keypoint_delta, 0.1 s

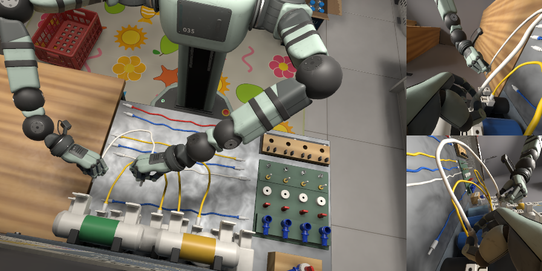R -224 834 223, 17 86 -49, 95 -27 -14, 3, tips 15 28 90, 15 48 91, 5 38 52, -9 37 47. L -87 764 199, -30 87 -40, 95 25 -15, 2, tips 14 -29 90, 16 -49 92, 5 -38 52, -8 -37 47. Base. Camera 956, 9 91 40, 100 -10 0

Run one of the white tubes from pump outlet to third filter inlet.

R499502498505498500497501502t501506498i501494497m500500500r500500500 L499501498497499501505502500t502495498i501506496m500500500r500500500 B500500500
